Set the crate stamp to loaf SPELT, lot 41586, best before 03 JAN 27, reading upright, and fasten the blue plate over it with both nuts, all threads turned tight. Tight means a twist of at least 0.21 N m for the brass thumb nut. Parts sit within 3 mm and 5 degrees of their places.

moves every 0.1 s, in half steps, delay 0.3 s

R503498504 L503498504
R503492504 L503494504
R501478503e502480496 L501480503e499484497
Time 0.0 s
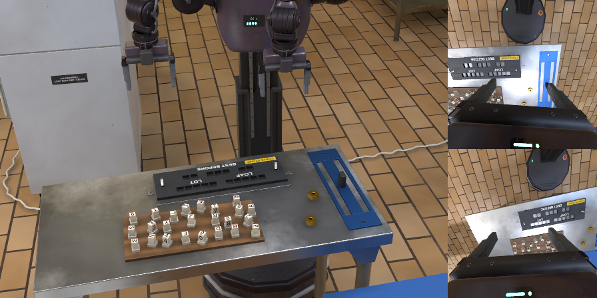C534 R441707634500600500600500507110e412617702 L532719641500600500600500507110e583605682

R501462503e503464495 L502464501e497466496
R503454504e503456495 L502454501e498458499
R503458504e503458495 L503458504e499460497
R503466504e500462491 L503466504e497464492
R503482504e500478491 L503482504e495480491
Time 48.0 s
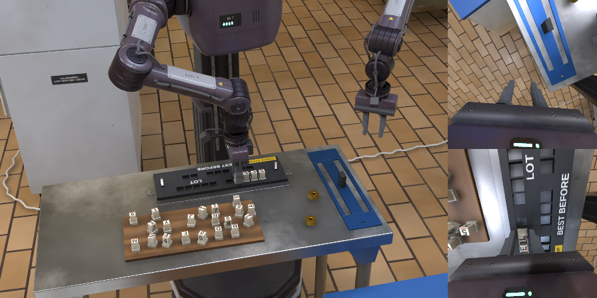C534 R497777620500600500481500598028e434674599 L596756640500600500407500537034e624653701

R471456482500496500500
R451476468500494500500
R426490452500492500500
R408498437500490500500
R400500431500488500500
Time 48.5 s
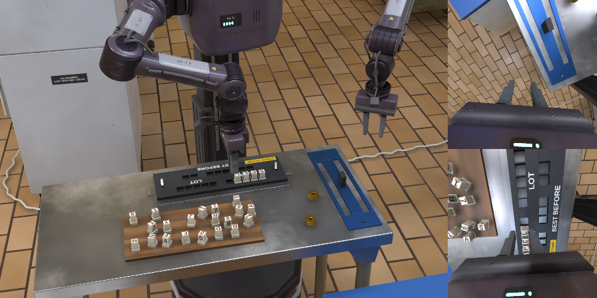C534 R493766617500600500478500598028e430667599 L596756641500600500407500537034e624653701

R396498429500488500500e413476543
R395500428500488500500
R398500430500488500500
R405502435500490500500
R413504441499490502500
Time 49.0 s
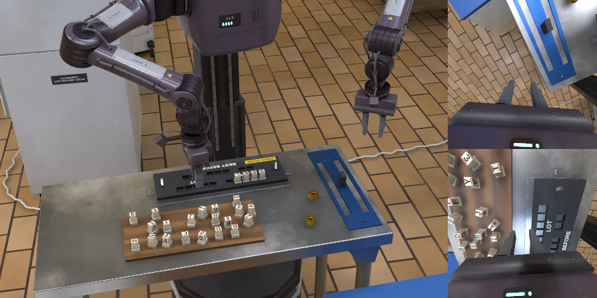C534 R467765599500600500469500595028e404661608 L596755640500600500407500537034e624653701

R433510455499492502500
R453514469497494501500
R473510483
R488504492500498500500
hold
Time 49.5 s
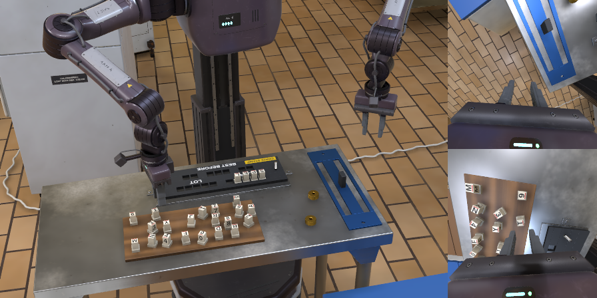C534 R444767583500600500460500592028e391660619 L596755640500600500407500537034e624653701

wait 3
R499498502
hold
R501498503
hold
R501498503
hold
hold
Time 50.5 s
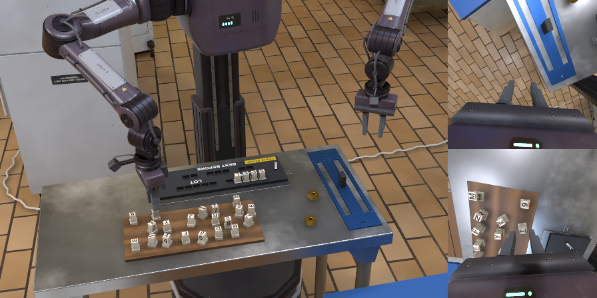C534 R441768581500600500459500591028e390661620 L596755640500600500407500537034e624653701

R499508502
R498520504
R500530504
R501534503e516508485
R499526502e516502485
R499514502
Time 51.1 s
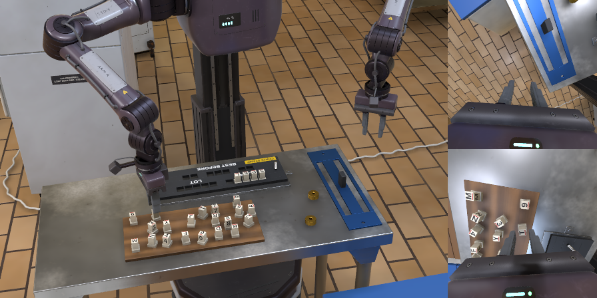C534 R441771581500600500459500591028e391661619 L596755640500600500407500537034e624653701

hold
hold
R501498503498500499472
hold
R499498502
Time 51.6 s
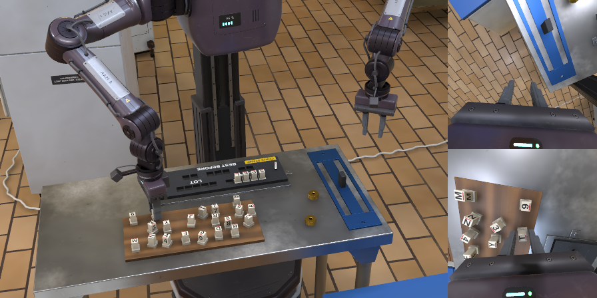C534 R441776581500600500459500591028e393662617 L596755640500600500407500537034e624653701

hold
hold
hold
hold
hold
